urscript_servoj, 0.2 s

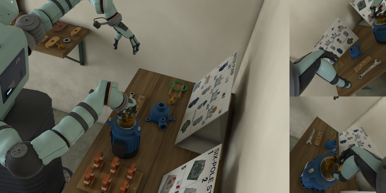R joints 87 53 -59 97 105 -75 34, 548 -64 178, 0 0 -100, 63 77 0, 3, tips 15 27 90, 15 49 91, 6 37 58. L joints 98 87 -63 121 111 -89 78, 481 238 266, 0 1 -100, -99 14 0, 72, tips 13 3 104, 20 -82 105, 5 -82 105. Torso joints 228. Base. Camera 654 -786 938, -5 74 -67, 99 14 8
servoj([1.5196, 0.9297, -1.0378, 1.6989, 1.8413, -1.3117, 0.5933]) # right
rq_move(246) # right
set_thumb([0.015, 0.027, 0.090]) # right
set_index([0.015, 0.049, 0.091]) # right
set_middle([0.006, 0.037, 0.058]) # right
servoj([1.7034, 1.5262, -1.1000, 2.1078, 1.9374, -1.5560, 1.3659]) # left
rq_move(27) # left
set_thumb([0.013, 0.003, 0.104]) # left
set_index([0.020, -0.082, 0.105]) # left
set_middle([0.005, -0.082, 0.105]) # left
set_torso([0.228])
set_base([0.000, 0.000, 0.0000])

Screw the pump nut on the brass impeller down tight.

servoj([1.5595, 0.9437, -1.0936, 1.7540, 1.7305, -1.3269, 0.8674]) # right
rq_move(255) # right
set_thumb([0.017, 0.043, 0.082]) # right
set_index([0.018, 0.034, 0.082]) # right
set_middle([0.005, 0.037, 0.057]) # right
servoj([1.7034, 1.5247, -1.1004, 2.1066, 1.9370, -1.5564, 1.3661]) # left
set_base([0.000, 0.000, -0.0002])
